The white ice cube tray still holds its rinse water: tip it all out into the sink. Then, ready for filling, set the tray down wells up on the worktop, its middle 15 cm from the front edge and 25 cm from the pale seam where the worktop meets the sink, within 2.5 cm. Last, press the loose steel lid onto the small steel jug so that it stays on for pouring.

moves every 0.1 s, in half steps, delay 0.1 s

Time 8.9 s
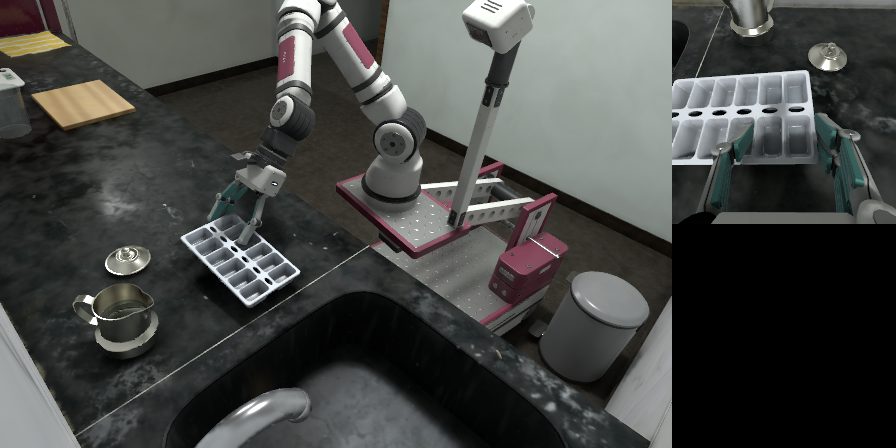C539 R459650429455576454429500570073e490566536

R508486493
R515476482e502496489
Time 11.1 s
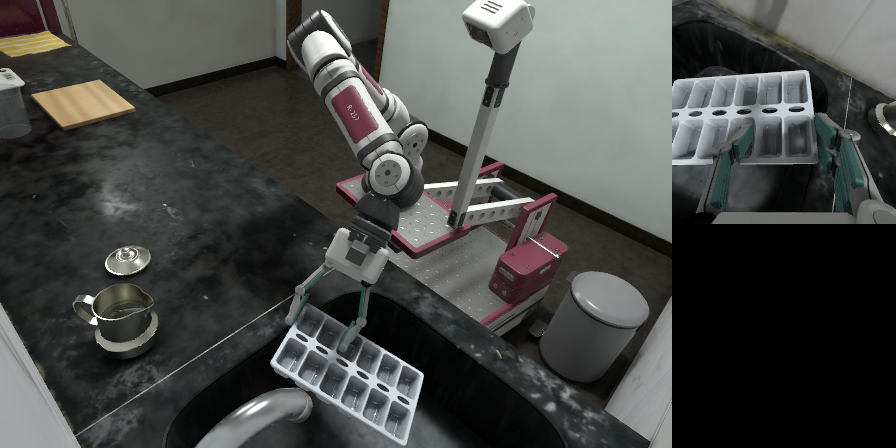C539 R506637358455569443411469533073e502572470

R519474474511482549500e539502461
R521476476511482549500e541502465
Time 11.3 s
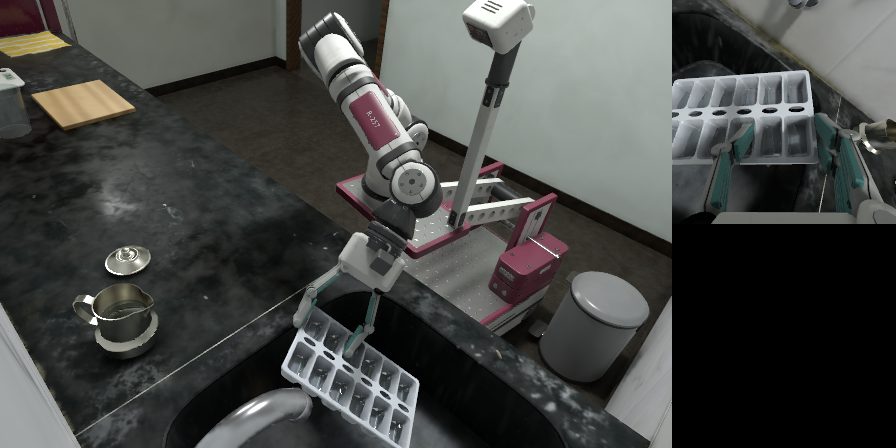C539 R508635355446562443417451526073e506572465

R521476476511480549500e539502467
R522474477511480549500
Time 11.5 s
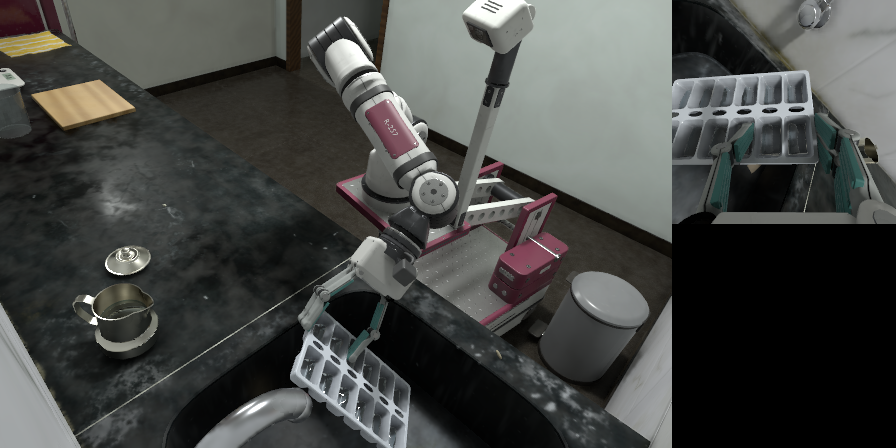C539 R510634353441556442423439519073e509572463

R521478482512482551500
R523480486510482552500
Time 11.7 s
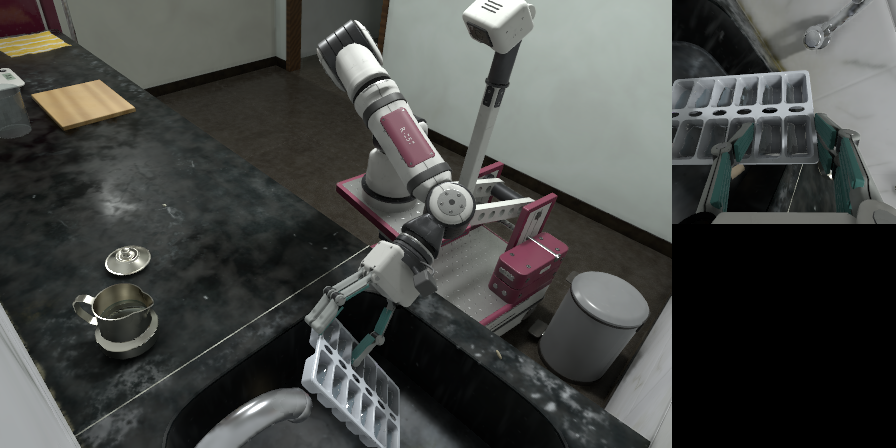C539 R513631349435545439438422509073e515572459

R525482487510480552500
R526484491512480551500e524504483
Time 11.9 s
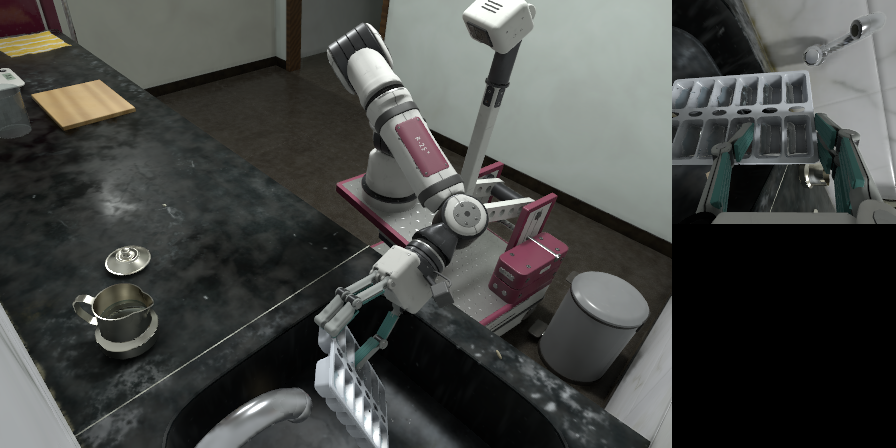C539 R515629347431533435455411502073e519572457

R527488493513480550500e520506484
R526488495512480551500
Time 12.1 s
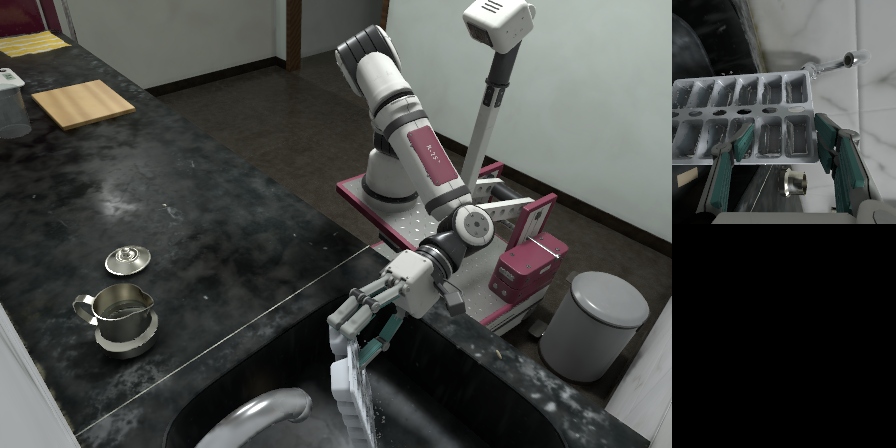C539 R518628346431523431473404495073e521573455

R527486497512480551500
R527488497512482551500
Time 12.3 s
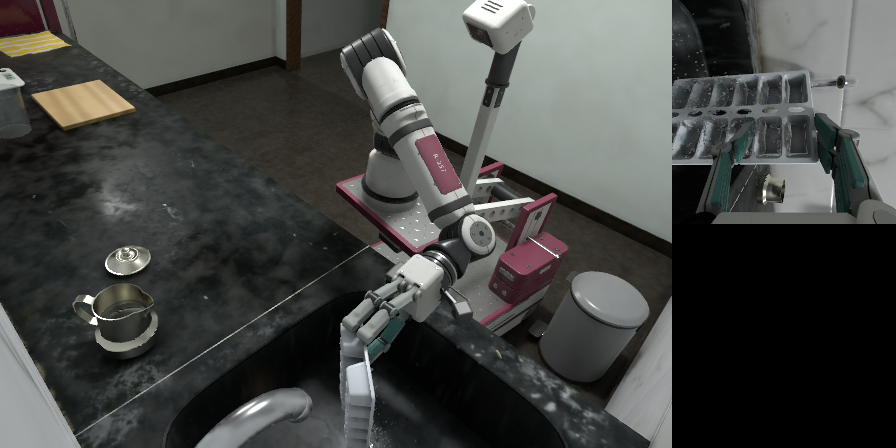C539 R521627345433512427493401489073e524573454

R526490495512482551500
R526490495511482549500
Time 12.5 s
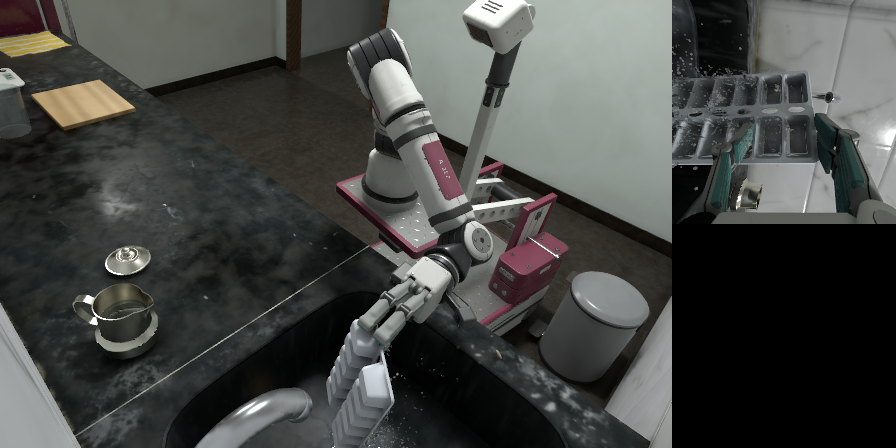C539 R523627345435506424508401486073e526573454

R522490496510484541500e536488500
R520490497509486537500e550482504
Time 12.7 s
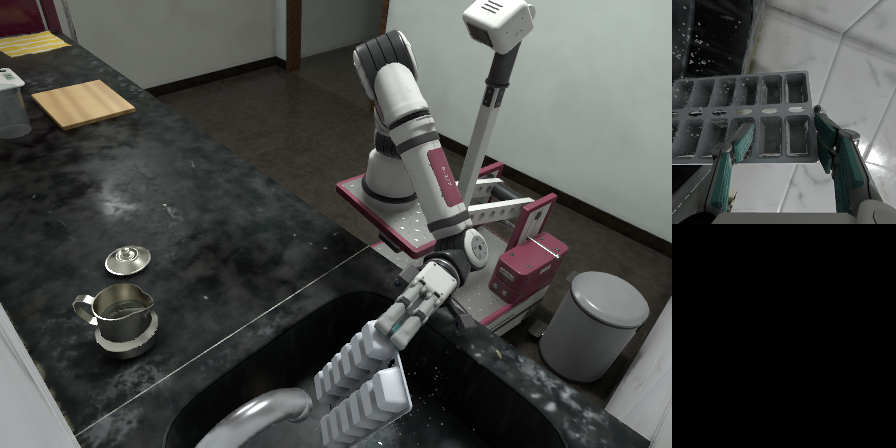C539 R526626344442495419532407483073e530572453

R518488498509488531500e548484504
R513492500506492523500e535488503
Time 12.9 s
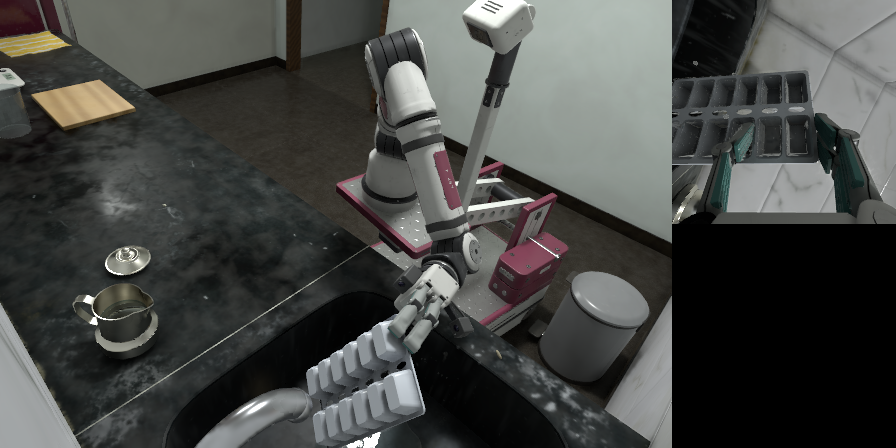C539 R529626343447491415545412482073e536570453

R509492501503494516500e526492501
R505496502501496510500e517496500
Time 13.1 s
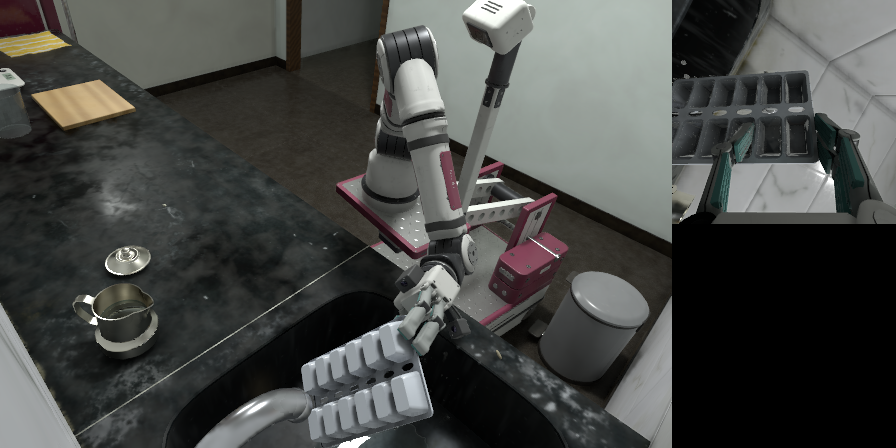C539 R530625343450489414551416482073e537569453

R503494501502498506500
hold
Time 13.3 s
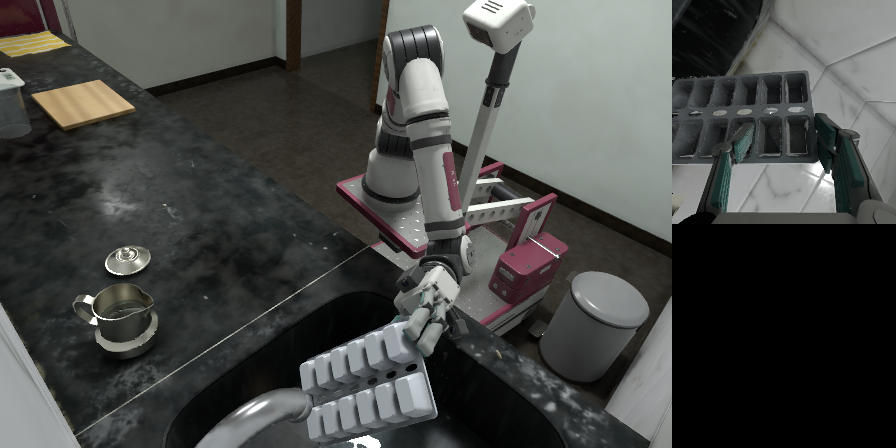C539 R530625343452487413555418482073e540569454

hold
R501496504
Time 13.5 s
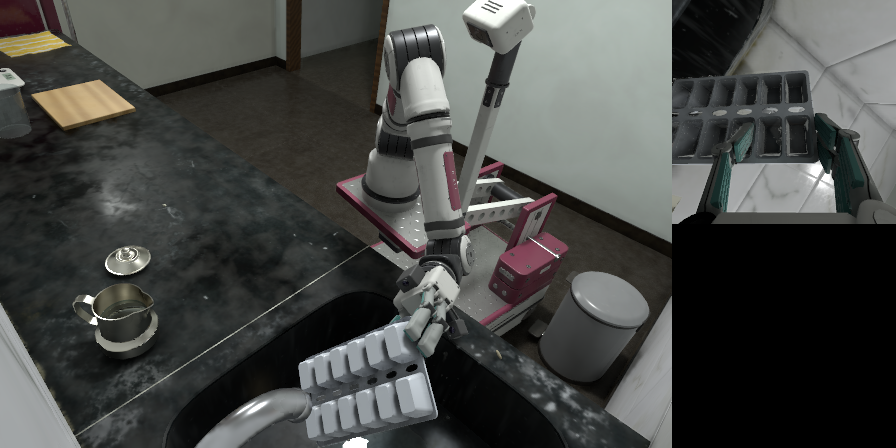C539 R530625343452488413555419481073e540569454

hold
hold
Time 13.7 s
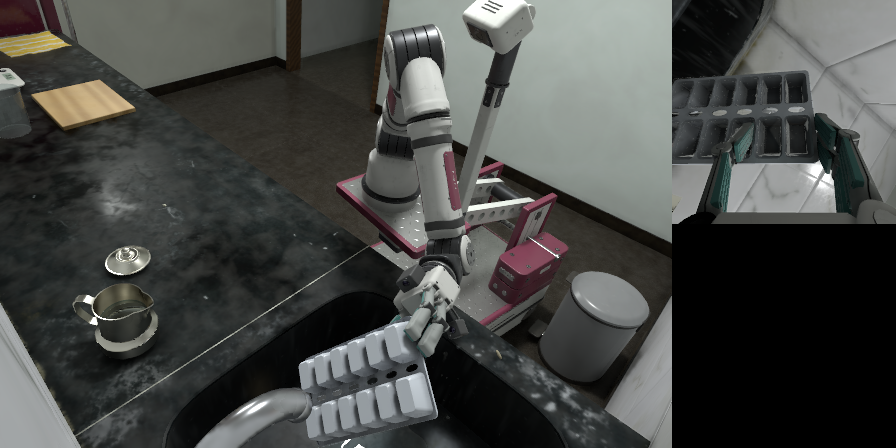C539 R530625343452488413555419481073e540569454

hold
hold
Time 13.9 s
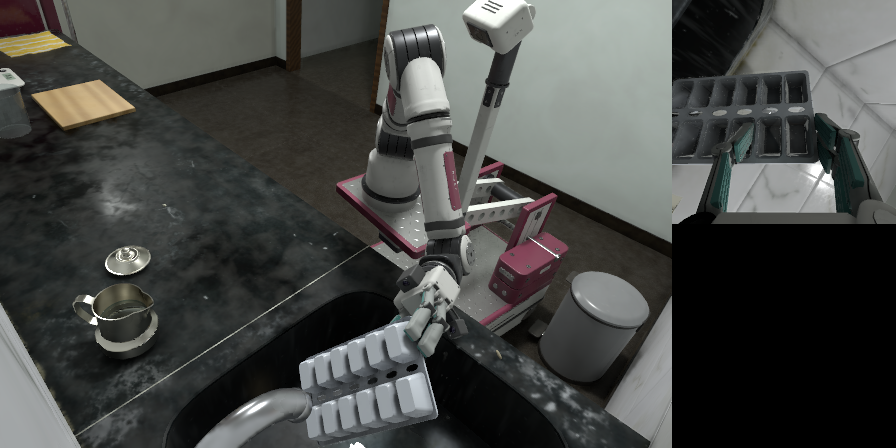C539 R530625343452488413555419481073e540569454

hold
R499494504
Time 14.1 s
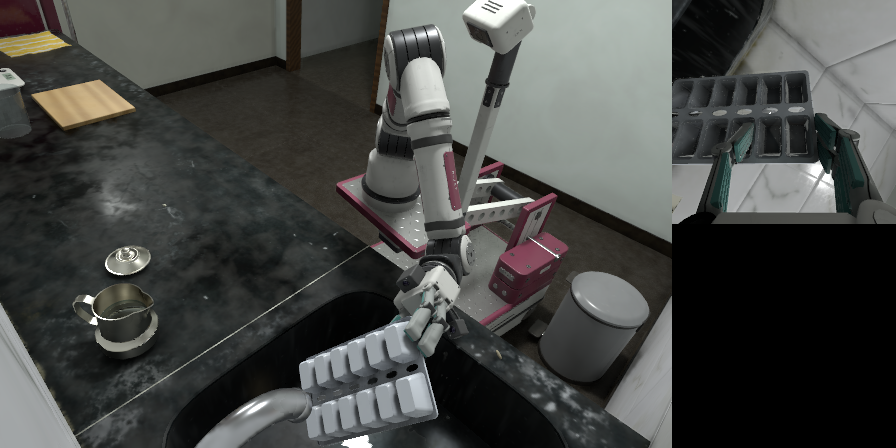C539 R530625343452488413555419481073e540569454

hold
R499494503
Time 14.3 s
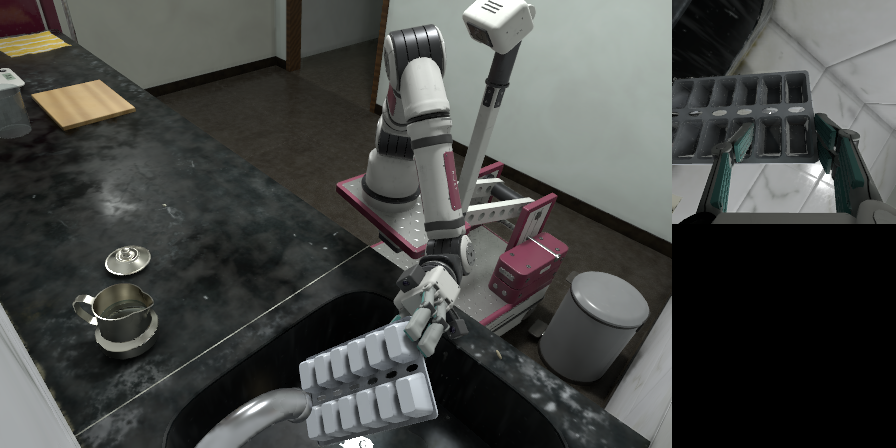C539 R530625343452488413555419481073e540569454

R499494503
hold
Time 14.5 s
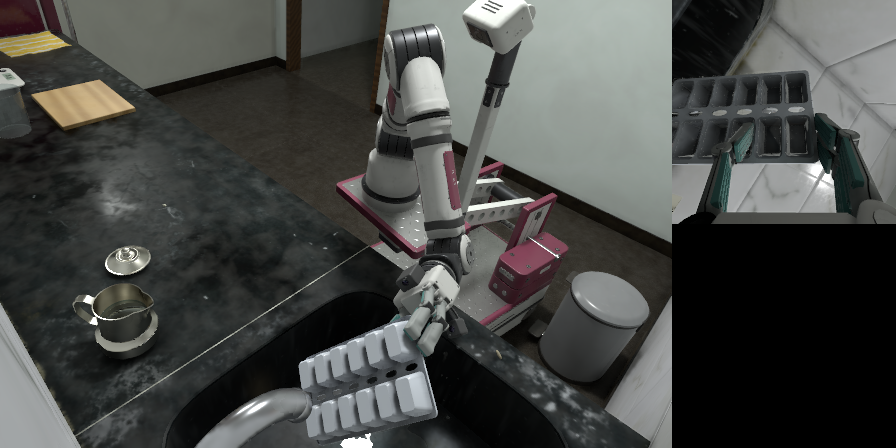C539 R530625343452488413555419481073e540569454

hold
R499496503498502494500
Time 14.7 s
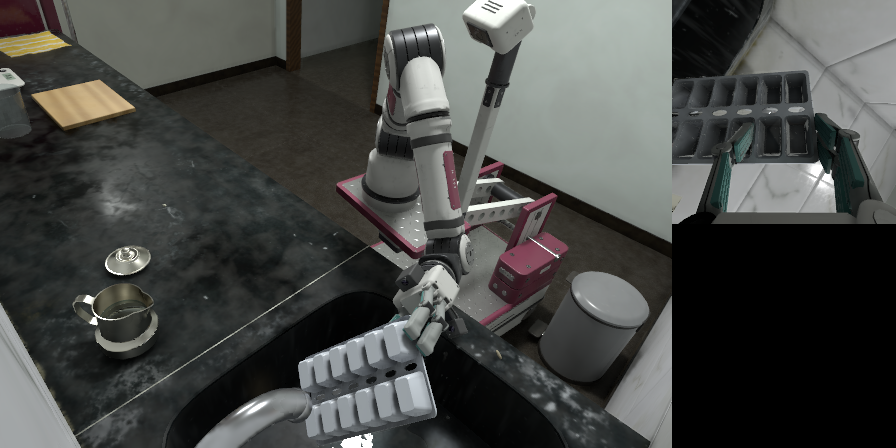C539 R530625343452488413555419481073e540568454

R495496504496504489500
R489496506495508480500
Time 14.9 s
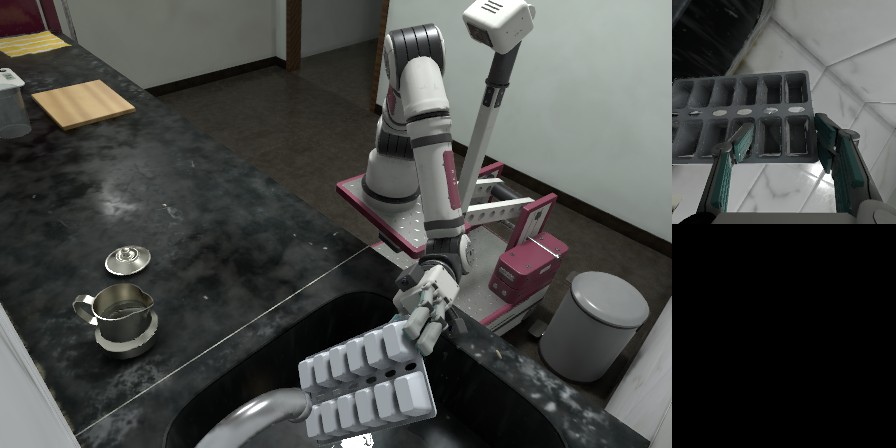C539 R530625343451488414552417481073e539568454

R486494507492512471500
R480494509491514463500
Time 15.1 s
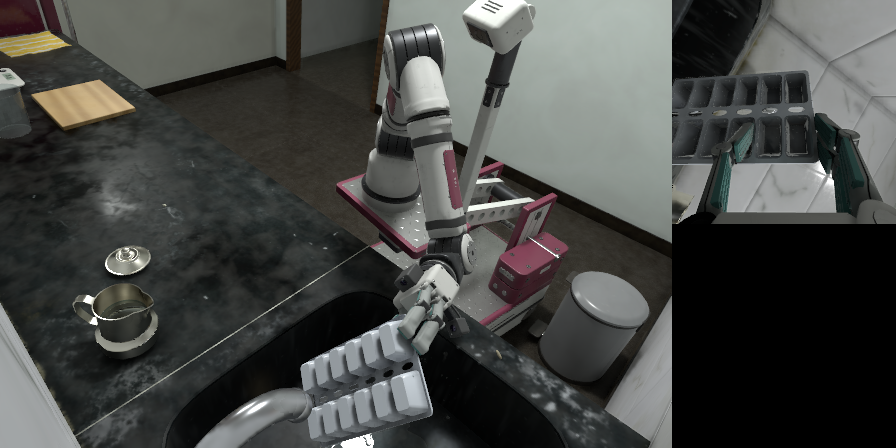C539 R529625343448490415547414481073e539568454

R476496511488518455500
R472496512486520448500
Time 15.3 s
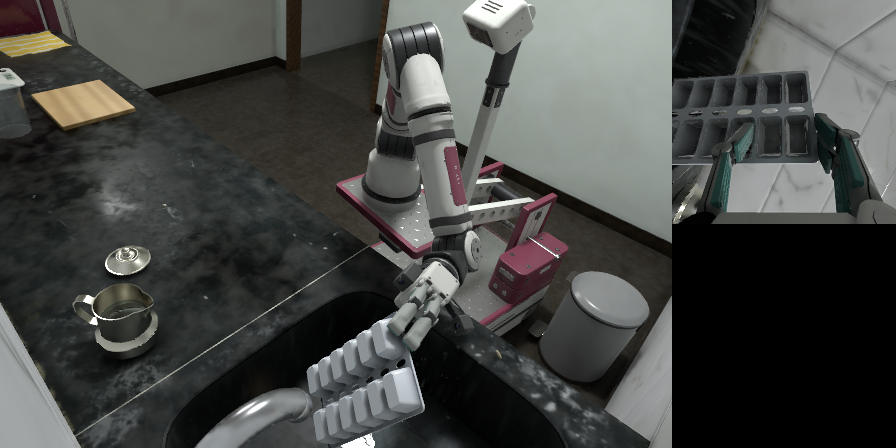C539 R526625344441497419529406482073e538567455

R472498510486522441500
R468498511484524438500
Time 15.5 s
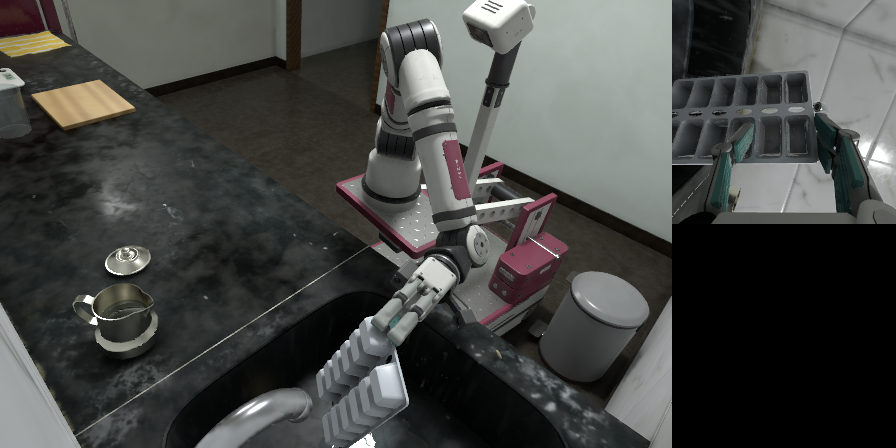C539 R523625345436506424508401486073e537567457

R469496513485524440500e474492518
R469496515485522440500
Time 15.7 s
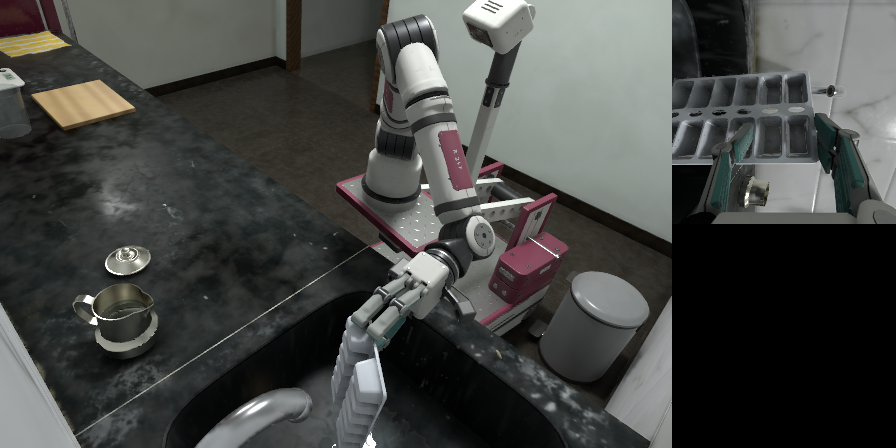C539 R520626346432515428489401490073e536566457

R469500520485522440500
R469504528485522440500
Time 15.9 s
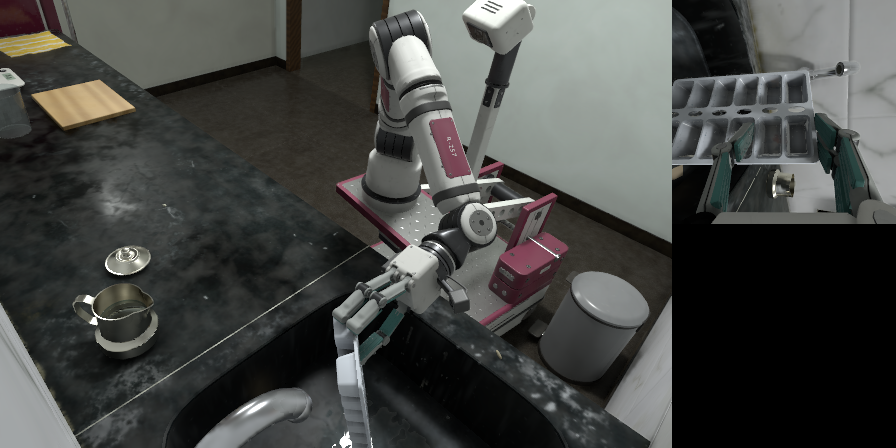C539 R516626347431530434461408499073e532564461

R468506537484524438500
R469510549484524438500
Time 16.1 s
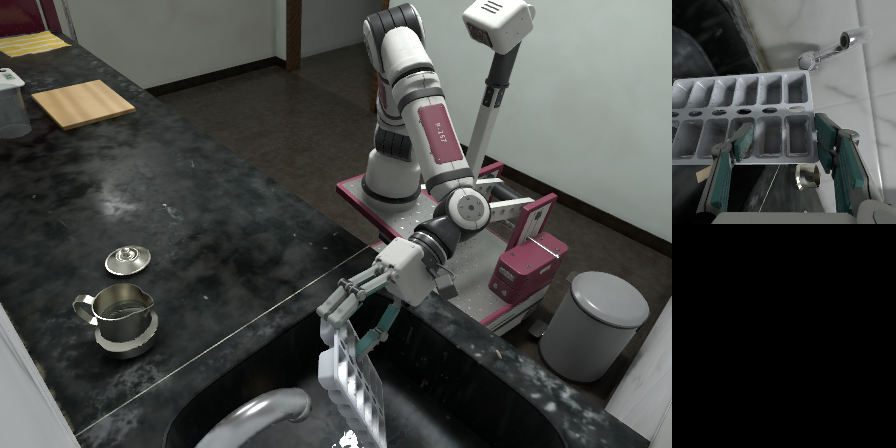C539 R513627349433539437446416506073e530563463

R467514558485524440500
R467518563485522440500e467474563
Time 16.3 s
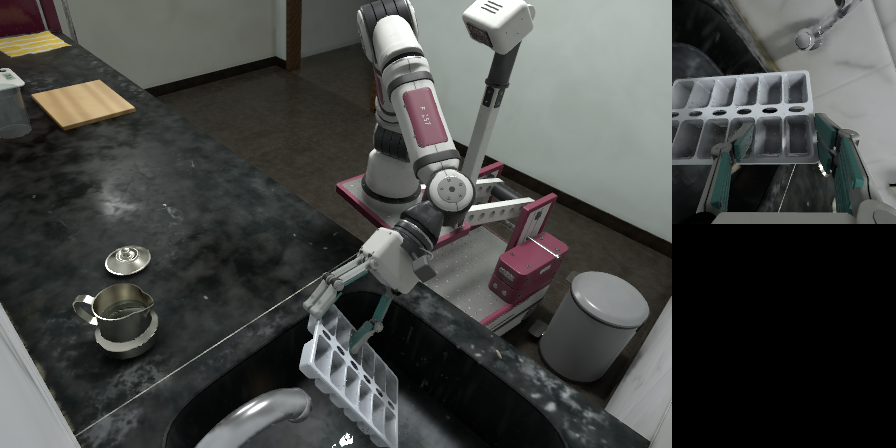C539 R510628354438551440428432516073e527560469

R466518565487522439500e466476567
R463516570486522441500e472476571
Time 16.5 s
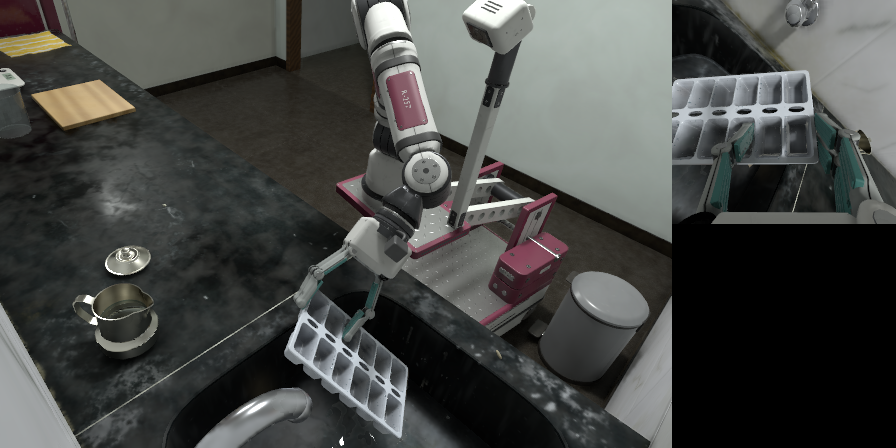C539 R506631361446561442417451526073e524557475

R465516574487522445500
R457516589488520455500
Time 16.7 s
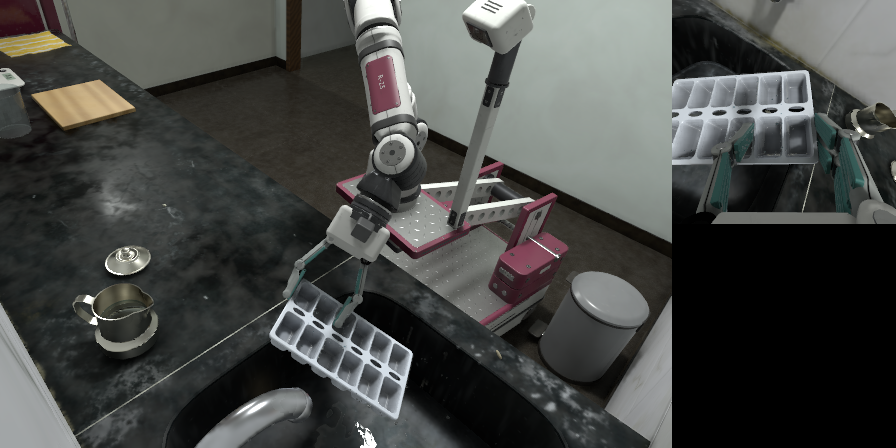C539 R502633368456569443411472535073e521555483

R450514605492518467500
R446510612495516480500
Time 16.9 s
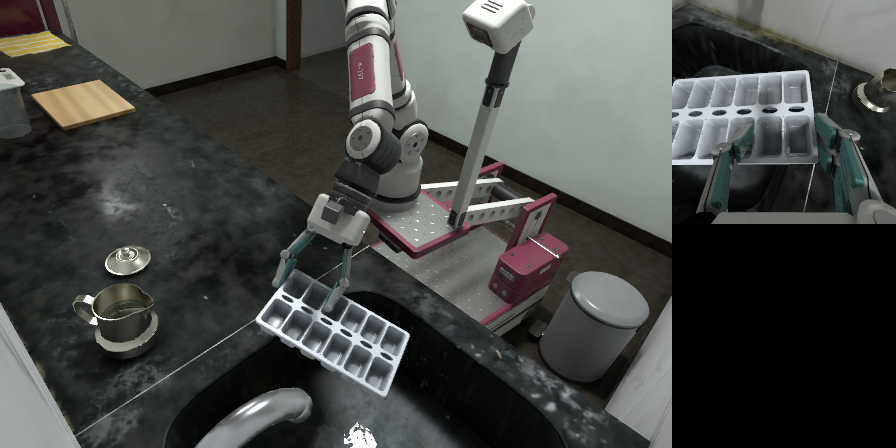C539 R496636380466575443411493545073e521550496

R447510614499514490500
R449510613501512496500
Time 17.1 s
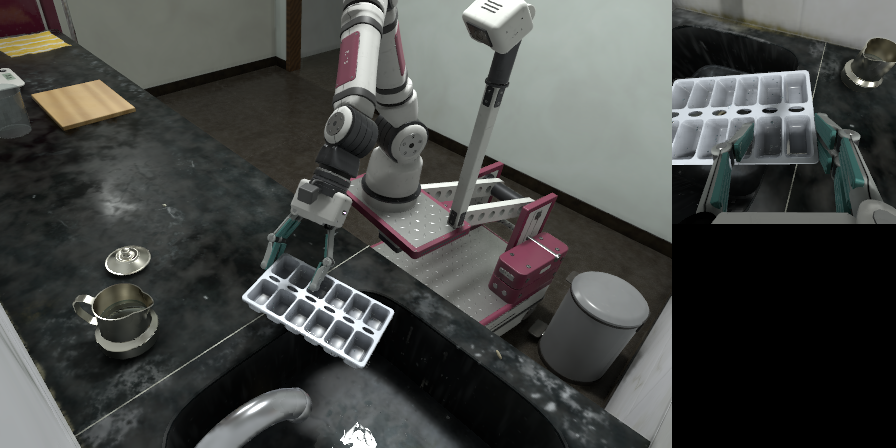C539 R492637389467576443413499549073e523549500

R449508609502510499500
R458506591503508501500
